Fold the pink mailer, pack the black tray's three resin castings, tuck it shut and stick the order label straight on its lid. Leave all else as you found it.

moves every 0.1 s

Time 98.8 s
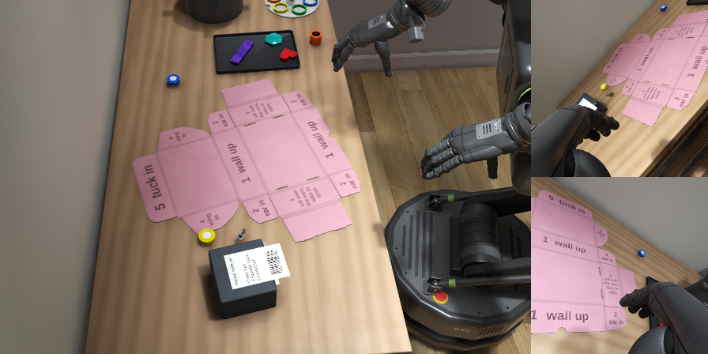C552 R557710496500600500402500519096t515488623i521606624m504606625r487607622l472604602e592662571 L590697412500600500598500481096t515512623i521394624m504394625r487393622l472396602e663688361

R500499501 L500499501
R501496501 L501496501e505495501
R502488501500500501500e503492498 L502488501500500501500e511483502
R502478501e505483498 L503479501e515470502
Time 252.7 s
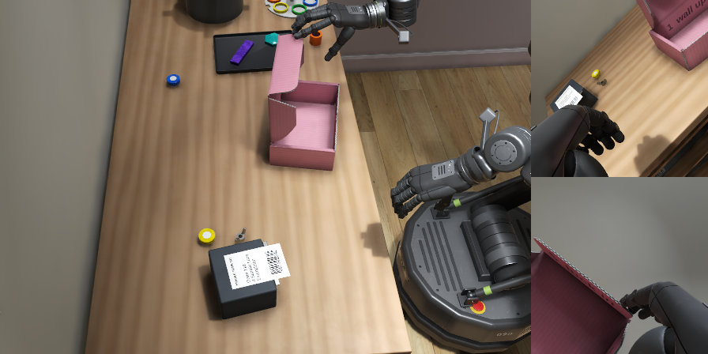C552 R531710517430570486431429486096t515490624i521605624m504605625r488605621l472602603e615699599 L578723411500600500599500485060t515491624i521416625m504416625r487415622l473413609e658677352

hold
hold
hold
Rm500499500
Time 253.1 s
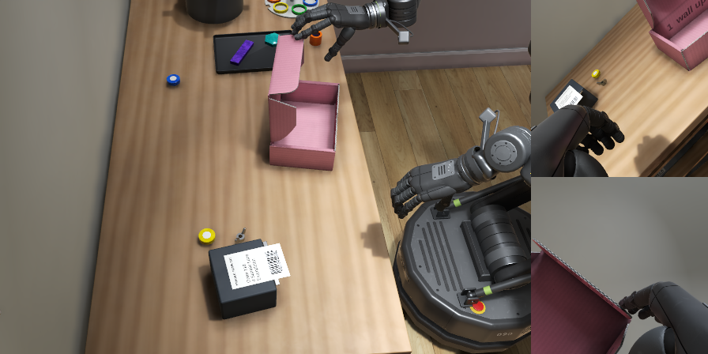C552 R531710517430570486431429486096t515490624i521602625m504605625r488605621l472602603e615699599 L578723411500600500599500485060t515491624i521416625m504416625r487415622l473413609e658677352

Ri499502499m500489500r500495501
Rt500499500i497503499m500465490r500473498l501486505
Rt500498500m501447468r501442476l505455501
Ri495504498m501451456r502443451l507438476
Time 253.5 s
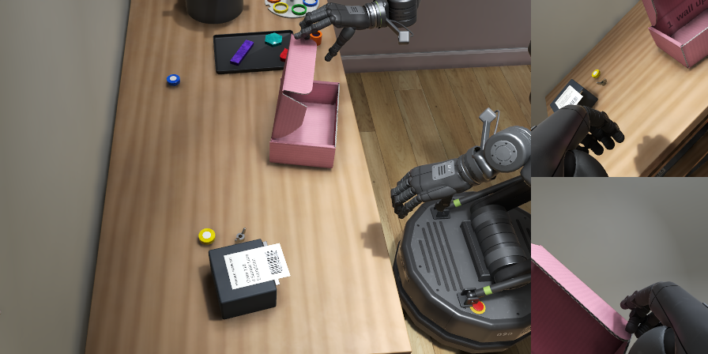C552 R531710517430570486431429486078t515489623i518604625m504560606r488560610l476571610e615699599 L578723411500600500599500485060t515491624i521416625m504416625r487415622l473413609e658677352

Rm502472464r502466449l505453452
Rl501483457
Rm501498493l500500480
Ri500503499m500499494r500500497l501500496
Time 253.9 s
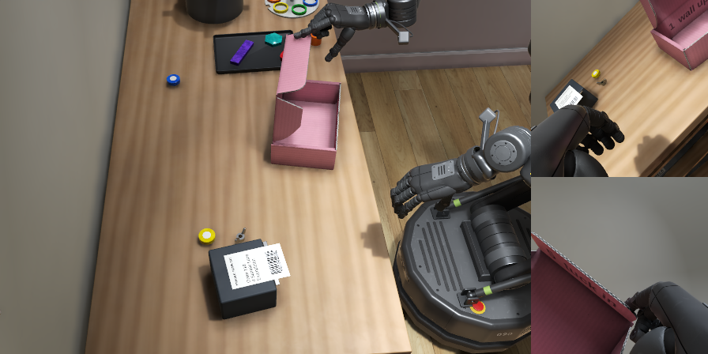C552 R531710517430570486431429486070t515488623i515603625m506544579r490540568l478539563e615699599 L578723411500600500599500485060t515491624i521416625m504416625r487415622l473413609e658677352

R501499501i500504499l501500498
Rr500500499
Rl500500498
Ri500499500l500500498
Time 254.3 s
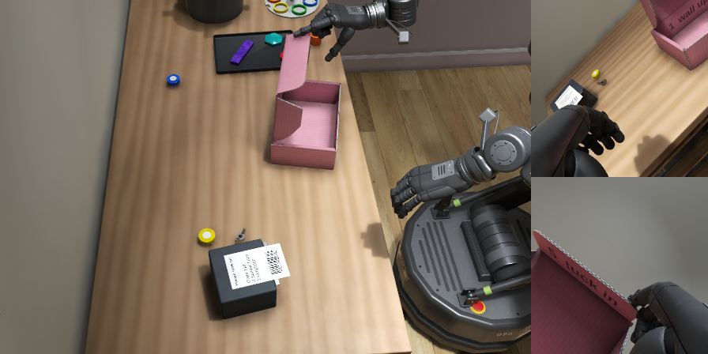C552 R531710517430570486431429486071t515488623i515606623m506543575r490540566l479539561e615699599 L578723411500600500599500485060t515491624i521416625m504416625r487415622l473413609e658677352

Ri500499500
hold
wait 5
R502491500t500508501i500490502
R504483501t500514501i500485502
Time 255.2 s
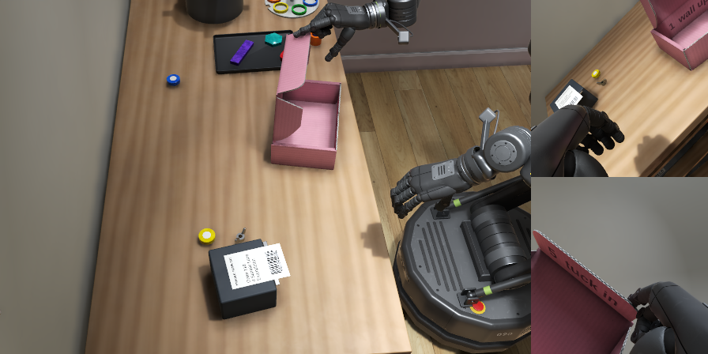C552 R531710517431571486431429486068t515490623i515604624m506543575r490540566l479539560e615698599 L578723411500600500599500485060t515491624i521416625m504416625r487415622l473413609e658677352

R511474503t500516501i500483501
R518473507t500514500i500487500
R527481519t500514500i500487500
R530495533500501499500t500505500i500495500e532486530
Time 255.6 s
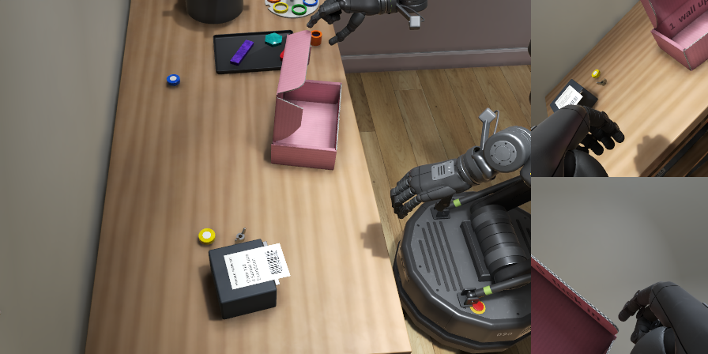C552 R537700520430570486431429486040t515509624i515584625m506543575r490540566l479539560e617694603 L578723411500600500599500485060t515491624i521416625m504416625r487415622l473413609e658677352

R521511545499504494500t501516499i501485499m500500498r500500498l500501498e537486531
R509518551498508490500t500503500i500497500m500500499r500500499l500501500e533486525
R497523552498511486500t500503500i500498500
R490524551498512484500m500500501r500500501l501500501
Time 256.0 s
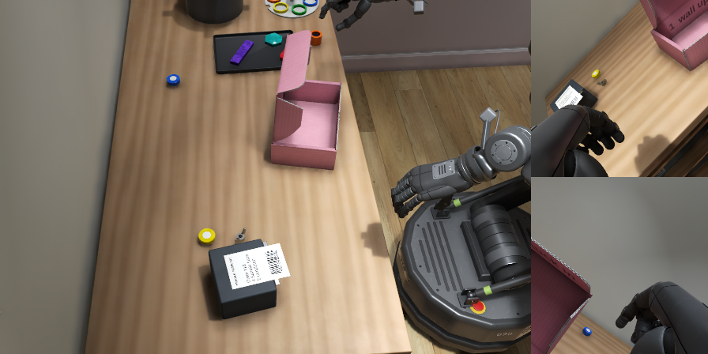C552 R542707538437577490423437493027t515517624i515576625m506543573r490540565l478540559e630689613 L578723412500600500599500485060t515491624i521416625m504416625r487415622l473413609e658677352

R480523547498512483500
R471522543498512484500
R464522539498512484500
R461522538498512484500
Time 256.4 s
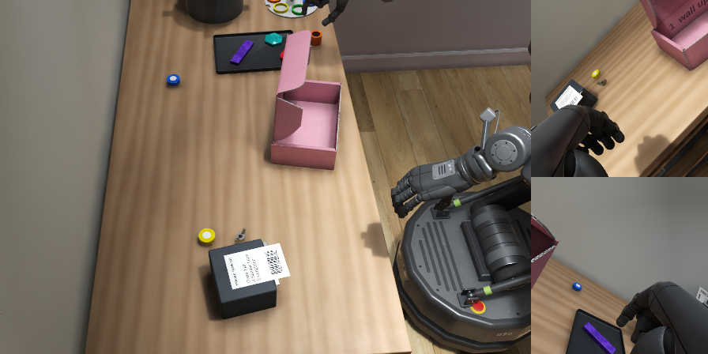C552 R533716556455589497411455508029t515516624i515577625m506543574r490540566l479539560e630688614 L578723411500600500599500485060t515491624i521416625m504416625r487415622l473413609e658677352

R460521537499512484500e475498485
R460521537499512484500
R460520537499512485500
R461521537498512485500
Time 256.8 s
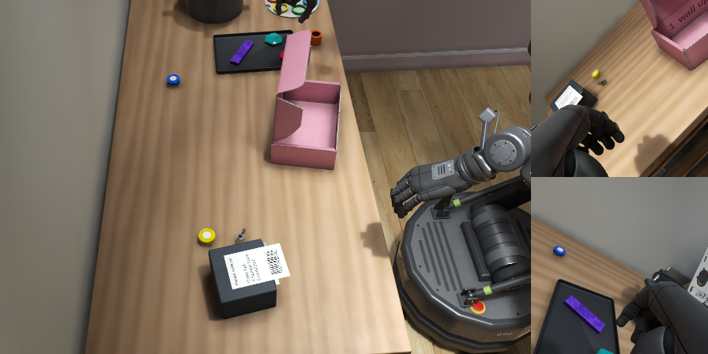C552 R518725570475597500406476524029t515516624i515577625m506543574r490540566l479539560e620688607 L578723411500600500599500485060t515491624i521416625m504416625r487415622l473413609e658677352

R461520537499512485500
R462520535499512485500
R468517530499510488500
R475514523499508491500
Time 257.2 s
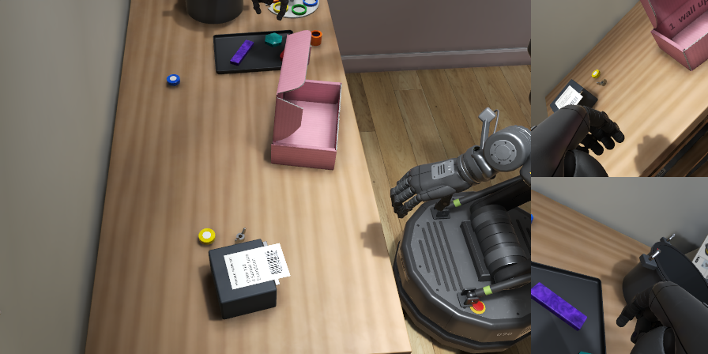C552 R504734583495600500408496538029t515516624i515577625m506543574r490540566l479539560e606688593 L578723411500600500599500485060t515491624i521416625m504416625r487415622l473413609e658677352

R486507514500505495500
hold
hold
hold
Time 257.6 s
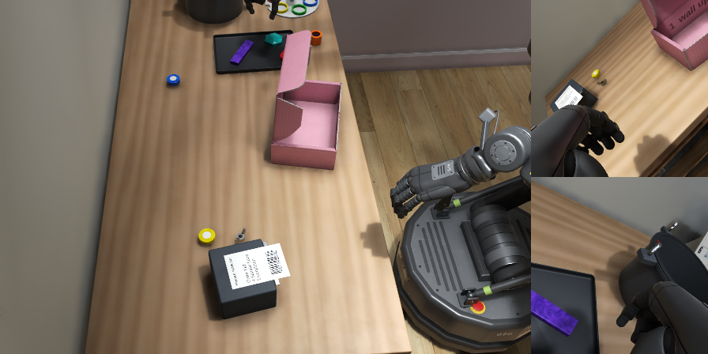C552 R500736587500600499409500542029t515516624i515577625m506543574r490540566l479539560e601687587 L578723411500600500599500485060t515491624i521416625m504416625r487415622l473413609e658677352

R501499501
B502502500
B510510500
B520521501
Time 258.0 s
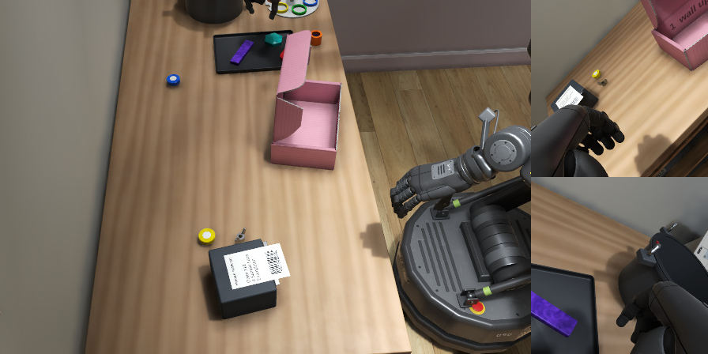C552 R500736586500600499409500542029t515516624i515577625m506543574r490540566l479539560e600687585 L577722411500600500599500485060t515491624i521416625m504416625r487415622l473413609e657677350

B527529501
B527529501
B519520501
hold
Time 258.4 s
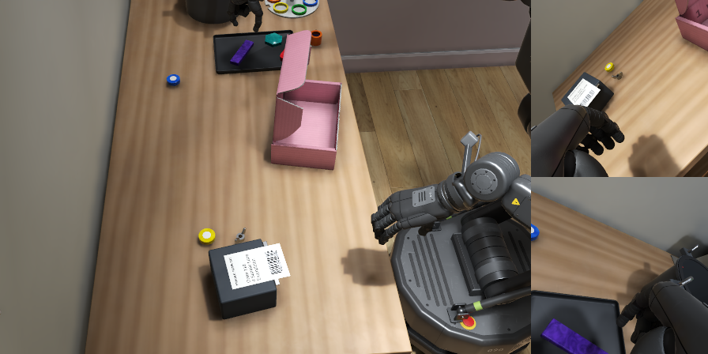C552 R488736571500600501409500542029t515516624i515577625m506543574r490540566l479539560e590687573 L566724396501600501599499486060t515491624i521416625m504416625r487415622l473413609e648677339

hold
hold
hold
hold
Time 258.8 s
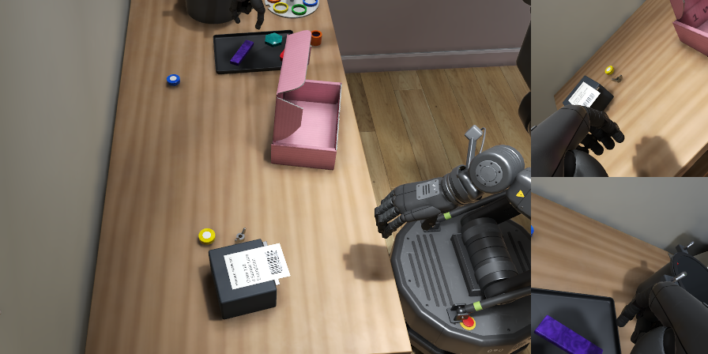C552 R490735575499600499409500542029t515516624i515577625m506543574r490540566l479539560e591687574 L568722399500600500599500485060t515491624i521416625m504416625r487415622l473413609e648677339

hold
hold
hold
hold
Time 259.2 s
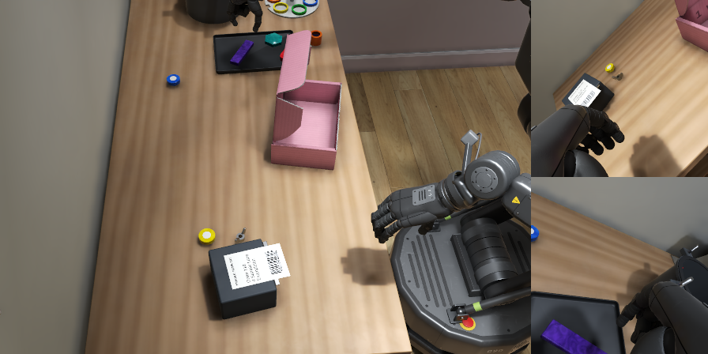C552 R489736573500600500409500542029t515516624i515577625m506543574r490540566l479539560e590687573 L567723398500600500599500486060t515491624i521416625m504416625r487415622l473413609e648677339

hold
hold
R498507495i500501500
R496515492
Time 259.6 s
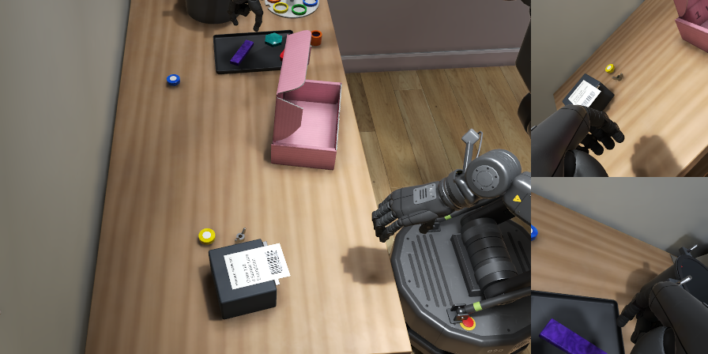C552 R489736573500600500409500542029t515516624i515577625m506543574r490540566l479539560e590687573 L567723398500600500599500486060t515491624i521416625m504416625r487415622l473413609e648677339

R494523488500501500500
R493526488
R495530490
R497530495
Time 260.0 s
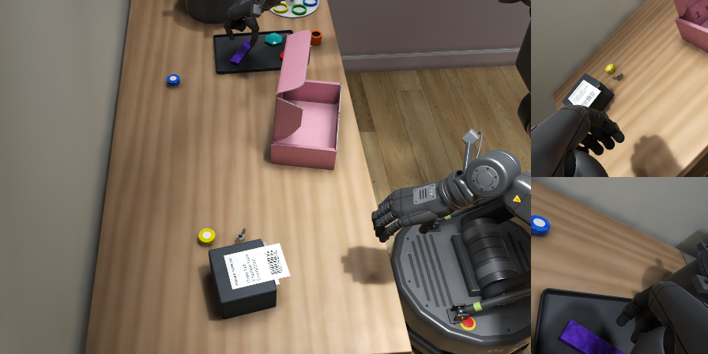C552 R486745569500600500410500543029t515516624i515578625m506543574r490540566l479539560e587692566 L567723398500600500599500486060t515491624i521416625m504416625r487415622l473413609e648677339

R500525498
R501517500
R501508501
hold
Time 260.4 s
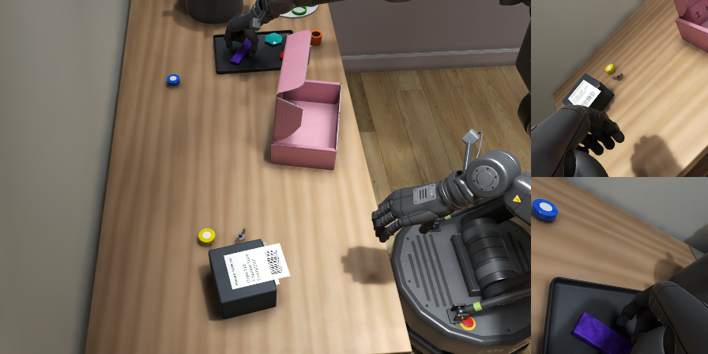C552 R486755568500600500410500543029t515516624i515578625m506543574r490540566l479539560e586695563 L567723398500600500599500486060t515491624i521416625m504416625r487415622l473413609e648677339

hold
Rt500503500i500498500
Rt500505500i500496500
R501499500
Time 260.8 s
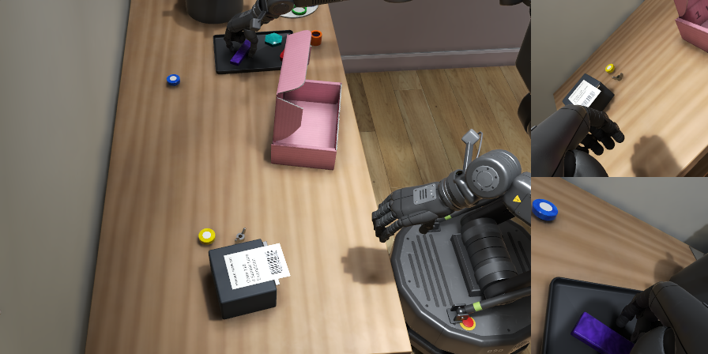C552 R486755568500600500410500543025t515519624i515576625m506543574r490540566l479539560e586695563 L567723398500600500599500486060t515491624i521416625m504416625r487415622l473413609e648677339

Rt500504500i500496500
Rt500504500i500496500
hold
Rt500503500i500496500
Rt500503500i500496500
Rt500503500
Rt500504500i500496500
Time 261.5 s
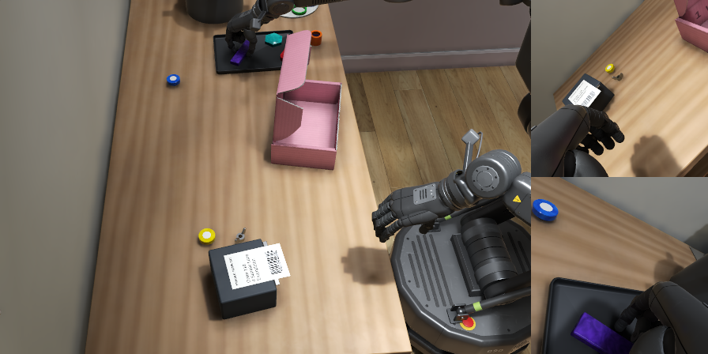C552 R486754568500600500410500543017t515525624i516570625m506543574r490540566l479539560e586695563 L567723398500600500599500486060t515491624i521416625m504416625r487415622l473413609e648677339

Rt500504500i500496500
Rt500504500
Rt500504500i500496500
Rt500499500i500498500
Rt500505499i500494499m500500499r500500499l500500499
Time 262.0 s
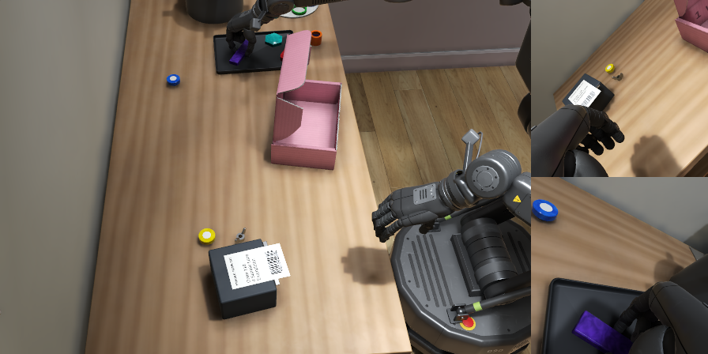C552 R486754568500600500410500543012t515528625i515568626m506543574r490540566l479539560e586695563 L567723398500600500599500486060t515491624i521416625m504416625r487415622l473413609e648677339

Rt501512497i501488497m500500497r500500497l500500497
Rt501517495i502483495
Rm500500497r500500497
Rt501517495i502483495m500500497r500500497l501501498
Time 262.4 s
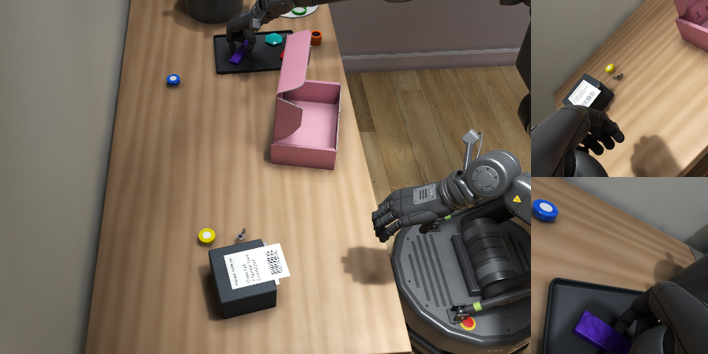C552 R486754568500600500410500543009t515530624i515566625m506543571r490540563l479540557e586695563 L567723398500600500599500486060t515491624i521416625m504416625r487415622l473413609e648677339

Rm500500497l501501498
Rm500500497r500500497l501501498
Ri503483495m500500497r500500497l500500498
R501496500
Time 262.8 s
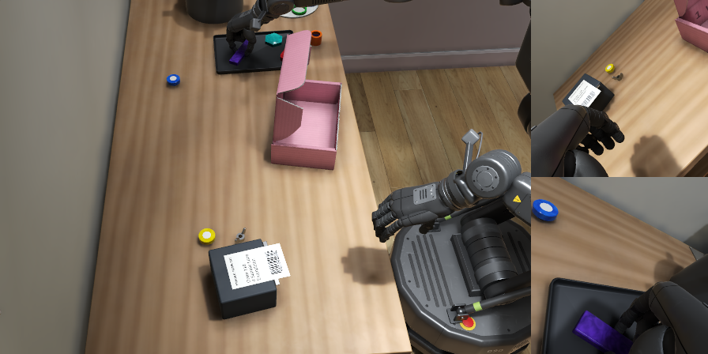C552 R486754568500600500410500543009t515530624i515566625m506543567r490540559l479540554e586695563 L567723398500600500599500486060t515491624i521416625m504416625r487415622l473413609e648677339

R501491500m500500497r500501497l500500498
R501481500
R501471501m500501497l500501498
R508470498500498500500
